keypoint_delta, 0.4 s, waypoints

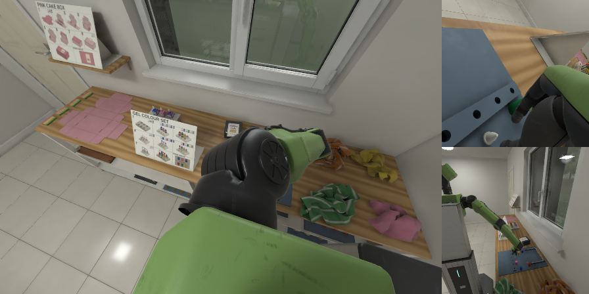R 265 787 424, -7 97 24, -100 -5 -8, 14, tips 15 26 124, 15 68 126, 6 44 74, -10 40 66. Base. Head -72 56. Camera 1604, 0 83 56, 100 0 0

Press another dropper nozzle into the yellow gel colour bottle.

R491541488512493518520497523t500500500i501499500m500500500r500500500 B500500500
